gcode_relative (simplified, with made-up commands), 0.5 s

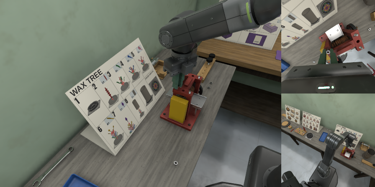R 495 -131 188, 0 0 -100, -44 -90 0, 12. Camera 327 355 626, 42 -59 -69, -84 -54 -5

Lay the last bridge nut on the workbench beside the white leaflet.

G91 G1 X0.2 Y0.5 Z7.5 A0.0 B0.1 C0.3 S6.1
